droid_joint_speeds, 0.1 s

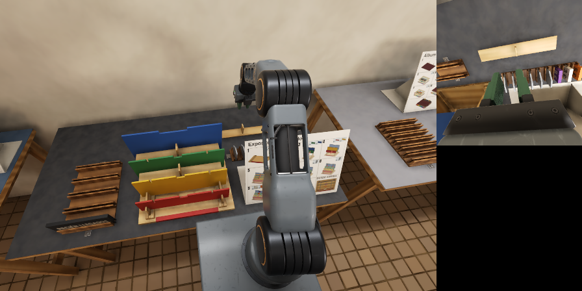R joints 7 49 74 2 45 -8, 654 -68 236, 20 0 -98, -1 -100 -1, 26. Torso joints 590. Base. Camera 12 154 848, 57 -10 -81, -17 -99 0

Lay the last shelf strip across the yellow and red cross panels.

[0.08, 0.59, -0.36, 0.04, -0.23, -0.12, 0.72, 0.000, 0.000, 0.000, 0.00]
